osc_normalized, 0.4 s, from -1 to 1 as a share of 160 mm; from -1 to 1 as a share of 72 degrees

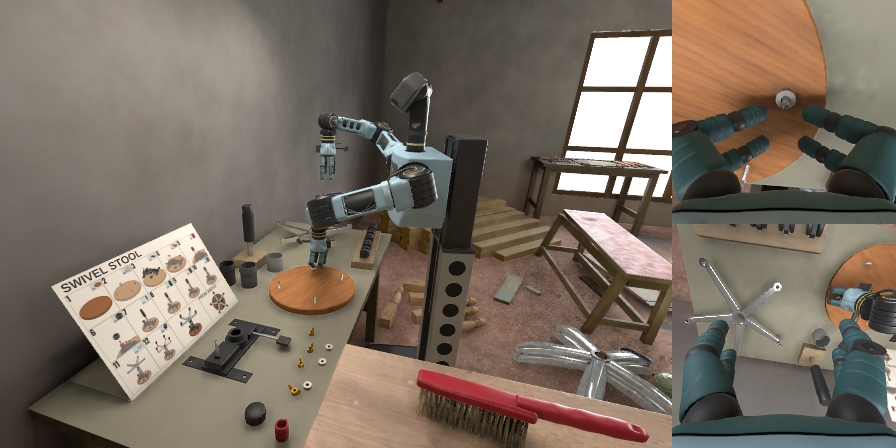R 376 -290 389, 0 0 -100, 0 100 0, 112, tips 19 -66 131, 19 66 131, -19 66 131, -19 -66 131. L 387 -69 44, 0 -1 -100, -7 -100 1, 30, tips 19 23 109, 19 -23 109, -19 -23 109, -19 22 109. Base. Camera 227 1143 670, 7 -94 -34, -100 -8 2

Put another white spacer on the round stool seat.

[0.000, -0.002, -0.001, 0.000, 0.000, 0.000, -1.00, 0.000, 0.000, 0.000, 0.000, 0.000, 0.000, 0.000, 0.000, 0.000, 0.000, 0.000, 0.000, -0.118, 0.513, 0.102, 0.001, -0.003, 0.042, 0.47, 0.000, 0.000, 0.000, 0.000, 0.000, 0.000, 0.000, 0.000, 0.000, 0.000, 0.007, 0.003, 0.000, 0.000, 0.000]
